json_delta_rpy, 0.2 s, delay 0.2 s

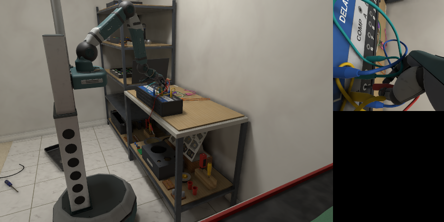R 578 62 942, 50 -38 -78, 70 71 11, 1, tips 14 35 124, 16 57 125, 7 45 63. Base. Camera -73 -1338 1339, 40 85 -35, 91 -42 0

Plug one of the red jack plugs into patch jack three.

{"arm": {"position": {"x": 0.8, "y": -0.6, "z": -3.2}, "grip": 0.00, "thumb": {"thumb_x": 0.0, "thumb_y": 1.0, "thumb_z": -0.5}, "index": {"index_x": 0.5, "index_y": -1.0, "index_z": -0.5}}}
